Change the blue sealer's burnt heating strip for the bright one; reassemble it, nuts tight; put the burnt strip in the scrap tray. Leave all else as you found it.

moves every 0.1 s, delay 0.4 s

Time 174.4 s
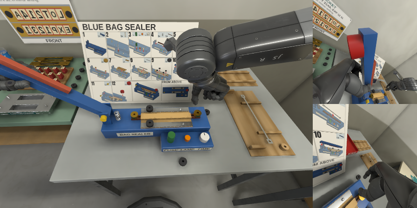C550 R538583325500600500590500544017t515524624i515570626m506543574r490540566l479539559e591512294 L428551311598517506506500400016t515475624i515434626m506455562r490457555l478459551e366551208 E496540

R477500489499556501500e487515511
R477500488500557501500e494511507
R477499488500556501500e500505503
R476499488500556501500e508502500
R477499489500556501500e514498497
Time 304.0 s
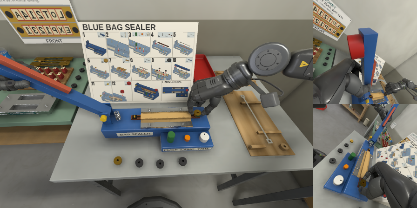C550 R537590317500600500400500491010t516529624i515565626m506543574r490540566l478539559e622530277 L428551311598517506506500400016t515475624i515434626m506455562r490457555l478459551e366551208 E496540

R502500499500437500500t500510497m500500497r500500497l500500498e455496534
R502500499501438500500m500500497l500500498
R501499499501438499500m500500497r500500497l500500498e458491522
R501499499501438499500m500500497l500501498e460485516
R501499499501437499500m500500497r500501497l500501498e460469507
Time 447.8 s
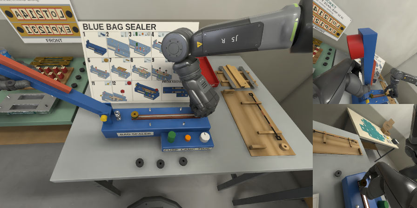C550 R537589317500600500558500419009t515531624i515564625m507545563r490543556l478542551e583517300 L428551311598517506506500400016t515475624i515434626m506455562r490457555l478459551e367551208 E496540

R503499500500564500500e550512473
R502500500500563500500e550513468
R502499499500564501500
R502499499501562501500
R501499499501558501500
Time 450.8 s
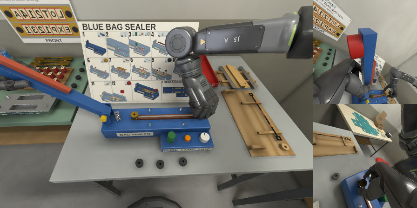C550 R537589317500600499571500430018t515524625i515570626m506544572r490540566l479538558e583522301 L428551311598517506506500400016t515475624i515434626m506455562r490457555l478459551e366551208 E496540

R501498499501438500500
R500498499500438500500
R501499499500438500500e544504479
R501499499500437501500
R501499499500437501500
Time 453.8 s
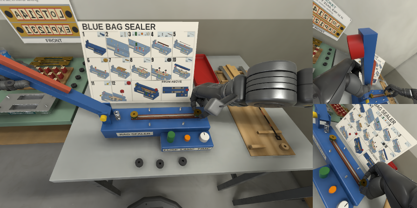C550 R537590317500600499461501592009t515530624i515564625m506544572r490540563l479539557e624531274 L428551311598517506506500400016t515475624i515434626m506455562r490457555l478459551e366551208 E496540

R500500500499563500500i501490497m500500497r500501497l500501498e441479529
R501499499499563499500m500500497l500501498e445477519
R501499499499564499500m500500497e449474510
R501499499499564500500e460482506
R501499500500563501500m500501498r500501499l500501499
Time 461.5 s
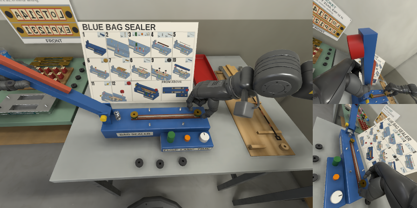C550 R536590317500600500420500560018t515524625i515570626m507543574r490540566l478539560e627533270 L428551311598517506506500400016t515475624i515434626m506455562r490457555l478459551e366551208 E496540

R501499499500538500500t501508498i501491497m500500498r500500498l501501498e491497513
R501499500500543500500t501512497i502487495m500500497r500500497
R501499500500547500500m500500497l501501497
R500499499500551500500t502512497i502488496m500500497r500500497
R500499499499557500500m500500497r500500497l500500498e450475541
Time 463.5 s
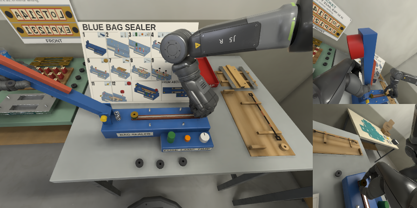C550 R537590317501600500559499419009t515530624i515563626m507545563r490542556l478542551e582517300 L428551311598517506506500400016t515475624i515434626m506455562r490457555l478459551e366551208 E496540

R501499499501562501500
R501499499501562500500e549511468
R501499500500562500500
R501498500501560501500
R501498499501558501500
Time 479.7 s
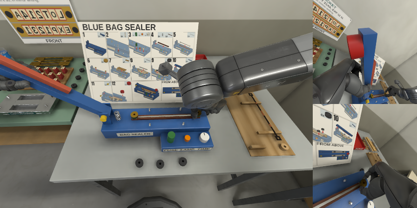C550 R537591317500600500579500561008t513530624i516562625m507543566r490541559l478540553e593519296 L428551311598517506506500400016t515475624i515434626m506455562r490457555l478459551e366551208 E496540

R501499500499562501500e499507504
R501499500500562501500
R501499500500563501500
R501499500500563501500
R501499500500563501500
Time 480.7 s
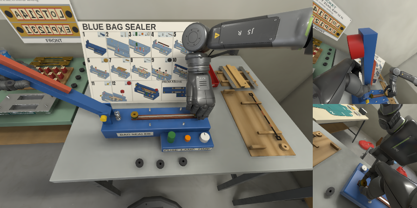C550 R537591317502600500501500400008t514530624i515563625m507544563r490542556l478542551e587518298 L428551311598517506506500400016t515475624i515434626m506455562r490457555l478459551e366551208 E496540

hold
R501499500501508501500
R501499500501526501500
R501498500500534501500
R501498500500522501500
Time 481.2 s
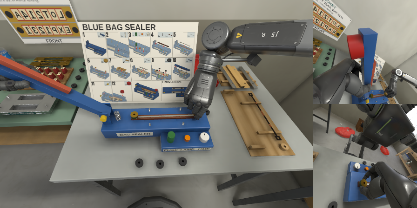C550 R537591317501600499463500407009t514530624i515563625m507545563r490542556l478542551e598522295 L428551311598517506506500400016t515475624i515434626m506455562r490457555l478459551e366551208 E496540

R501499500500508500500
Rt508516495
hold
R501498500501508501500e507504496
R501499500501525500500e522508485
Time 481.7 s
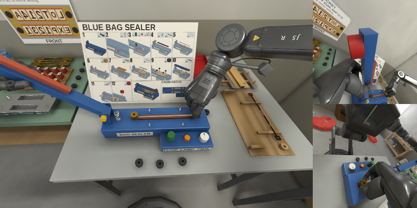C550 R536591317500600499434500425009t513530624i515563625m507545562r490543556l478542551e605522290 L428551311598517506506500400016t515475624i515434626m506455562r490457555l478459551e366551208 E496540

R501499500501534500500
R502498500500523501500
Rt509517495
hold
hold
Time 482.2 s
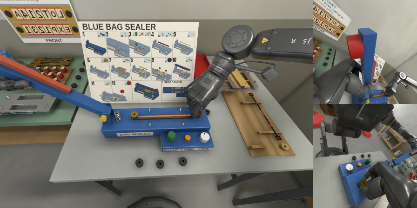C550 R537591317501600500419500442009t513530624i515563625m507545562r490543556l478542551e609523287 L428551311598517506506500400016t515475624i515434626m506455562r490457555l478459551e366551208 E496540

R501499500501520500500e513505488
R501499500501536500500e524511478
R502498497500529501500
hold
Rt510516495
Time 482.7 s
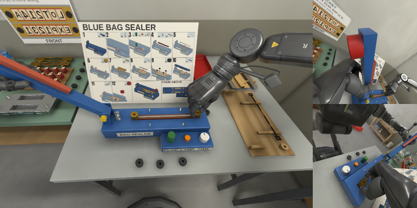C550 R536591318500600500408500461009t514530624i515563625m507545562r490543556l478542551e615525282 L428551311598517506506500400016t515475624i515434626m506455562r490457555l478459551e366551208 E496540

hold
Rt509512497i502488497
Rt503504499i500496499
R501499496500501499500t500499500i500501500
Rt500499500i500501500
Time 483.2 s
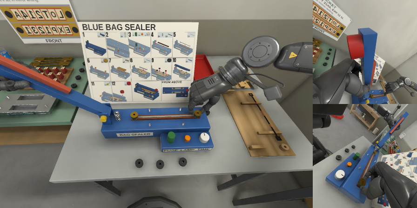C550 R536591318500600500401500486008t513531624i515563625m507545562r490543556l478542551e620527277 L428551311598517506506500400016t515475624i515434626m506455562r490457555l478459551e366551208 E496540

R502498499500498500500t499499500i500501500
R505489504500492500500t500498500i500502500
R510480510500483500500t500495500i500504500m500500502r500499501l500499501
R522482522500467499500t501495500i500503499m500499505r500497503
R533490533499452499500t502497500m500499506r500498506l501498505
R538496540499444500500i500501500m499500506r500499504l501499504
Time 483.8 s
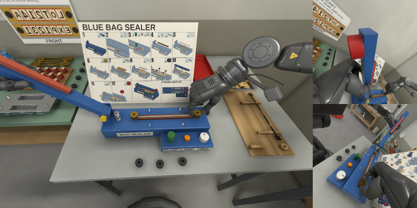C550 R537590318500600500401500484012t512529624i515566626m507545562r490543556l478542551e620526278 L428551311598517506506500400016t515475624i515434626m506455562r490457555l478459551e366551208 E496540

R537498540499444500500m499500506r500500503
R531499532500453500500t501500500m500499505r500500502l500500502
R525499524500463499500i500499500
R523500521500468499500m500500502r500500502l500500502e466496518
R522501521500469499500r500500502e460483515
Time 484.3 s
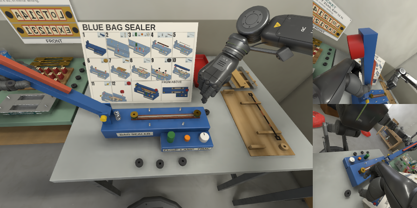C550 R548584331500600500429500429018t514524624i515570625m507544569r490540561l479539555e609529290 L428551311598517506506500400016t515475624i515434626m506455562r490457555l478459551e366551208 E496540

R522500522501469499500r500500502l500500502e454475511 Le500500500
R523498523501468499500r500500502e454479510
R524497524501467499500e460490509
R529498528501460499500l501500501e470501507
R536500536501450499500e486513507
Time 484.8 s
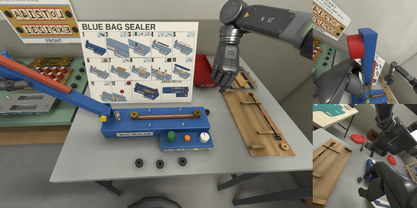C550 R562584346499600499496499400018t515524624i515570626m506544574r490540564l478539558e585526302 L428551311598517506506500400016t515475624i515434626m506455562r490457555l478459551e366551208 E496540

R540499541501444499500e503514503
R541499541501443499500e516510500
R542499541501442499500e525505495
R541500541501442499500e532505493
R537507540502455499500e523512496
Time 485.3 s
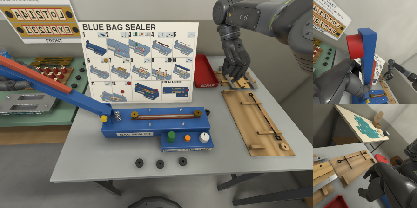C550 R575584360499600499556500417018t515524624i515570626m506544574r490540566l479539559e573525305 L428551311598517506506500400016t515475624i515434626m506455562r490457555l478459551e366551208 E496540

R533519536502473499500e505527505
R524528525502487499500e498531508
R512531511501495499500e499524505
R504523502
R501515499
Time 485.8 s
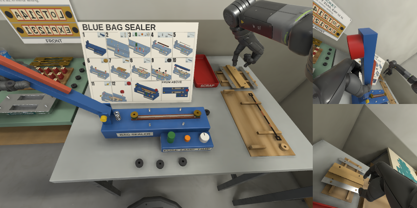C550 R596586383500600499600500502018t515524624i515570626m506544574r490540566l479539559e583534305 L428551311598517506506500400016t515475624i515434626m506455562r490457555l478459551e366551208 E496540

R501506499
hold
hold
hold
hold
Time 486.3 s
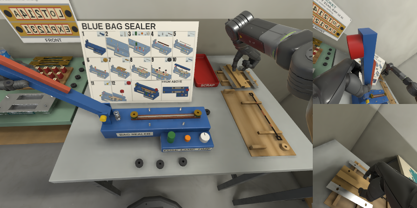C550 R600597387500600499600500509018t515524624i515570626m506544574r490540566l479539559e583540306 L428551311598517506506500400016t515475624i515434626m506455562r490457555l478459551e366551207 E496540

hold
hold
hold
hold
hold
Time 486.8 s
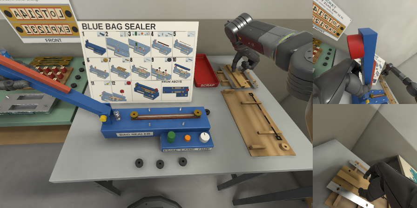C550 R600598387501600499600499509018t515524624i515570626m506544574r490540566l479539559e584540306 L428551311598517506506500400016t515475624i515434626m506455562r490457555l478459551e366551207 E496540

R500498499
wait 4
Rt500494501i499507501
Rt500483502i499519501
Rt500471500i500529499
Rt500470498i501527497
Ri501517497
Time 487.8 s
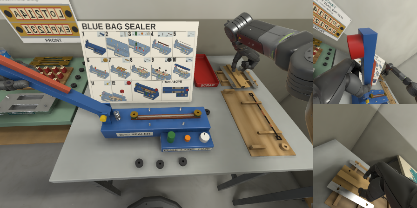C550 R600598387501600499600499509018t515524624i515570626m506544574r490540566l479539559e583540306 L428551311598517506506500400016t515475624i515434626m506455562r490457555l478459551e366551208 E496540

hold
hold
hold
Rt500508501i500496501
Rt500514502i500491502
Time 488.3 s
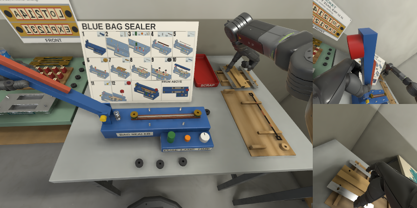C550 R600598387501600499600499509068t515490624i515604624m506544574r490540566l479539559e583540306 L428551311598517506506500400016t515475624i515434626m506455562r490457555l478459551e366551207 E496540

R501500499t500514500i500489502
Rt500512494i500487497
Rt500510488i500489493
Rt501511484i500490488
Rt501509487i501489485
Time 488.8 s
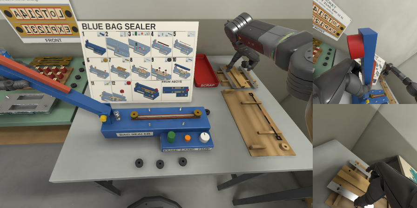C550 R600598387501600499600499509058t515498625i515599625m506544574r490540566l479539559e583540306 L428551311598517506506500400016t515475624i515434626m506455562r490457555l478459551e366551208 E496540

Rt501512493i501489489
Rt501511497i501490494
Rt501511499i501491499
Rt501504500i500499500
Rt500498499i500498499m500500499r500500499l500500499
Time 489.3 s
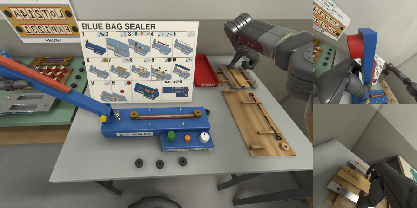C550 R600598388501600499600499509030t516516608i516578611m506544574r490540566l479539559e583540306 L428551311598517506506500400016t515475624i515434626m506455562r490457555l478459551e366551208 E496540

Rt500495500i501497500m500500501r499500500l500499500
Rt500501500i501495500
Ri500496500m500500501r500500501l500500501
Ri500497500
Rt500503500
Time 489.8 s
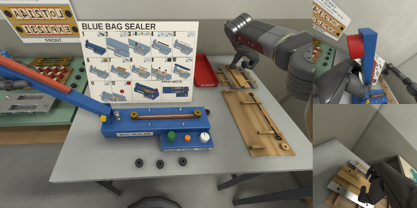C550 R600598388501600499600499509018t517524606i517569607m506544574r490540565l479539559e583540306 L428551311598517506506500400016t515475624i515434626m506455562r490457555l478459551e366551208 E496540

Rt500499500
Rt501503498i501495498m500500498r500500498l500500498
Rt500502500i500499500m500500499r500500499l500500499
Rt500502499i500498499
Rt500500501i500502501m500500501r500500501l500500501
hold
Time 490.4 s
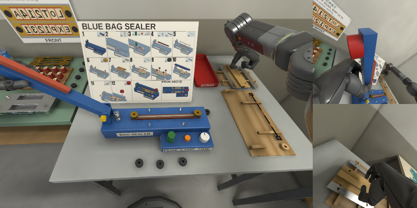C550 R600598388501600499600499509012t517527606i518565608m506544575r490540566l479539560e583540306 L428551311598517506506500400016t515475624i515434626m506455562r490457555l478459551e366551208 E496540

R500500499
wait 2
R501500498
hold
R501500499501500500500
hold
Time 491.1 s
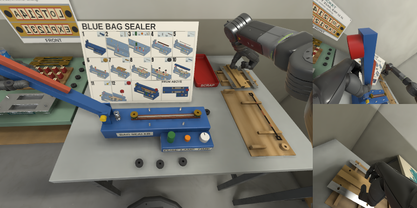C550 R600598388501600499600499509010t517529606i518564608m506544574r490540566l478539560e583541306 L428551311598517506506500400016t515475624i515434626m506455562r490457555l478459551e366551207 E496540

R501500499
hold
R500500499
R500500499
R500501499
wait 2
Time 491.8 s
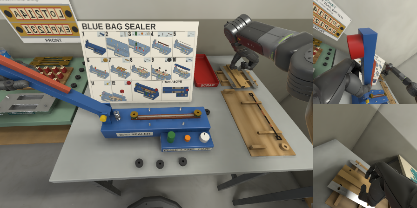C550 R600599388501600500600499509010t517529606i518564608m506544574r490540566l478539560e584541306 L428551311598517506506500400016t515475624i515434626m506455562r490457555l478459551e366551208 E496540

hold
R501500498
hold
R501500499
hold
R500500499
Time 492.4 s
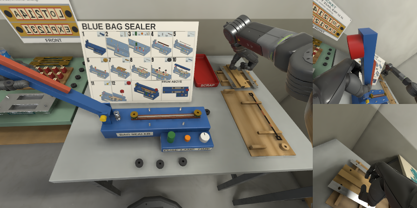C550 R599599388501600500600499509010t517529606i518564608m506544574r490540566l478539560e584541306 L428551311598517506506500400016t515475624i515434626m506455562r490457555l478459551e366551207 E496540

R500500499
R500501499
hold
hold
hold
hold
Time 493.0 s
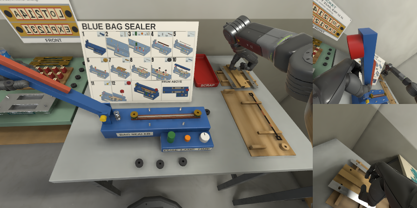C550 R599600388501600500600499509010t517529606i518564608m506544574r490540566l478539560e583541306 L428551311598517506506500400016t515475624i515434626m506455562r490457555l478459551e366551208 E496540

hold
R501506499
R501511499
R501513499
R501511499
R500510498
R500508498
R501506499
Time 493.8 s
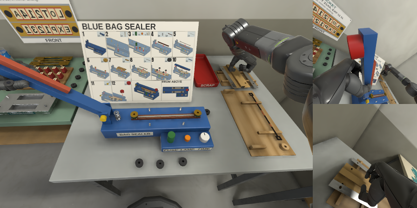C550 R599603388501600500600499509010t517529606i518564608m506544574r490540566l478539560e583543307 L428551311598517506506500400016t515475624i515434626m506455562r490457555l478459551e366551208 E496540

R501504499
hold
R501500499
hold
hold
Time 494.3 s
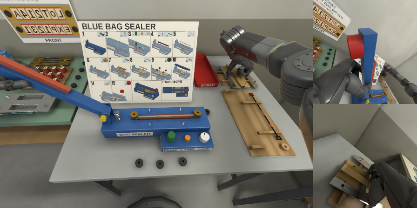C550 R599608388501600500600499509010t517529606i518564608m506544574r490540566l478539560e583545307 L428551311598517506506500400016t515475624i515434626m506455562r490457555l478459551e366551208 E496540

Rt500497500i499503500
R501500498t499491502i498509500
Rt498486501i498513500
R501500498t497485501
R502500498t497489499
R503500499t499493499
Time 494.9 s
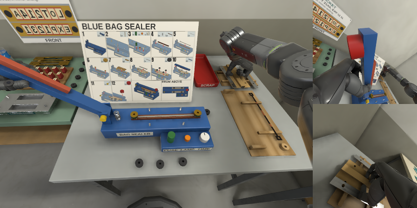C550 R599609388501600500600499509012t517528606i518566608m506544574r490540566l478539560e583546307 L428551311598517506506500400016t515475624i515434626m506455562r490457555l478459551e366551207 E496540

R504501499
R504501499
R505501499t501498498
R506501499t501500498
R505501499t502500498
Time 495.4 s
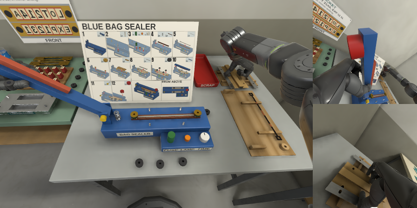C550 R600608388500600500600500509033t514512608i516578608m506544574r490540566l478539560e584546307 L428551311598517506506500400016t515475624i515434626m506455562r490457555l478459551e366551208 E496540

R504501499t502500498
Rt502500498
Rt501500498
hold
hold
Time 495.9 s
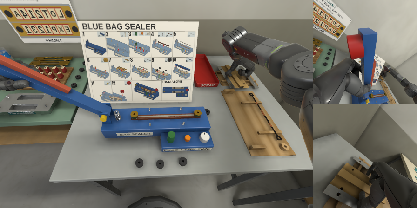C550 R602608388500600500600500509032t515513608i516578608m506544574r490540566l478539560e584546307 L428551311598517506506500400016t515475624i515434626m506455562r490457555l478459551e366551208 E496540

Rt500499498
hold
R502498499
R499498500
R495498500t500498499
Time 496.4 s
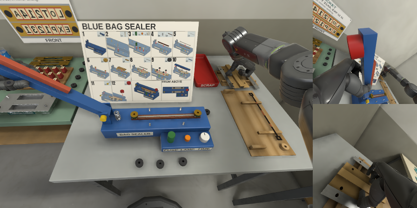C550 R602609388501600500600499509030t516515607i516578608m506544574r490540566l478539560e584546307 L428551311598517506506500400016t515475624i515434626m506455562r490457555l478459551e366551208 E496540

R491499499t499499500
R490498498
R489498498
R490499498
R492499498
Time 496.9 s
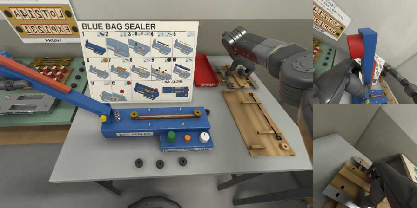C550 R601608388501600500600499509030t516516607i516578608m506544574r490540566l478539560e583546307 L428551311598517506506500400016t515475624i515434626m506455562r490457555l478459551e366551207 E496540

hold
R501494499
R503484499t501500500
R504475499
R504472499
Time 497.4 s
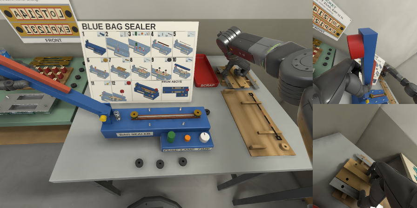C550 R596608387501600500600499509030t515516607i516578608m506544574r490540566l478539560e582545307 L428551311598517506506500400016t515475624i515434626m506455562r490457555l478459551e366551208 E496540

R503478499
R502489499
hold
R501499499
hold
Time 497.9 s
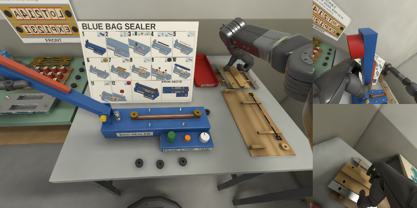C550 R597598387501600500600499509030t516516607i516578608m506544574r490540566l478539560e583540306 L428551311598517506506500400016t515475624i515434626m506455562r490457555l478459551e366551208 E496540

hold
Rt500500501i500501502
Rt501496508i499507510
Rt501487515i498517516
Rt500478515i499521513
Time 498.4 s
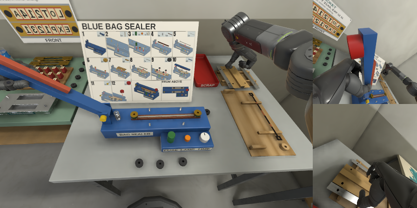C550 R597597387501600500600499509030t516516607i516578608m506544574r490540566l478539560e583540306 L428551311598517506506500400016t515475624i515434626m506455562r490457555l478459551e366551208 E496540

Rt499478508i501515506
Rt499485501i501510500
Rt499493499
Rt499498499
hold
Rt499506502i500495502
